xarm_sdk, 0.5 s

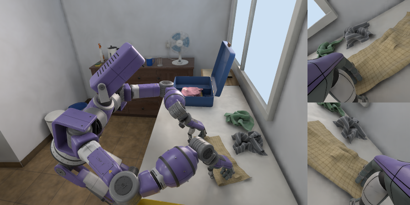R 662 -128 23, -2 -1 -100, 88 47 -2, 36, tips 15 21 124, 21 73 126, 4 72 125, -12 73 122. L 569 87 21, -1 -1 -100, -94 -34 1, 36, tips 15 -21 124, 21 -72 126, 4 -73 125, -13 -73 122. Base. Camera 555 -680 690, -23 84 -49, 97 22 -7
right.set_servo_cartesian([662.5, -128.1, 22.7, -178.6, -0.1, 118.2])
right.set_gripper_position(317)
right.move_thumb(15.0, 21.5, 124.2)
right.move_index(21.1, 72.5, 125.7)
right.move_middle(4.2, 72.0, 124.8)
right.move_ring(-12.5, 72.7, 121.7)
left.set_servo_cartesian([569.4, 86.8, 20.8, 179.2, -0.1, -69.9])
left.set_gripper_position(316)
left.move_thumb(14.7, -21.5, 124.4)
left.move_index(21.0, -71.8, 125.6)
left.move_middle(4.1, -72.5, 125.3)
left.move_ring(-12.5, -73.1, 121.6)
base.move(0.0, 0.0, 0.0)

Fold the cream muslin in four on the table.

right.set_servo_cartesian([662.1, -128.5, 15.6, -178.6, 0.0, 118.2])
right.set_gripper_position(320)
right.move_thumb(14.9, 21.2, 124.3)
right.move_index(21.1, 72.5, 125.2)
right.move_middle(4.2, 72.1, 124.8)
right.move_ring(-12.5, 72.8, 121.6)
left.set_servo_cartesian([567.8, 84.0, 14.2, 179.2, -0.1, -69.9])
left.set_gripper_position(315)
left.move_thumb(14.6, -21.7, 124.7)
left.move_index(21.0, -72.0, 125.6)
left.move_middle(4.1, -72.7, 125.3)
left.move_ring(-12.5, -73.2, 121.6)
base.move(0.1, -0.1, 0.0)
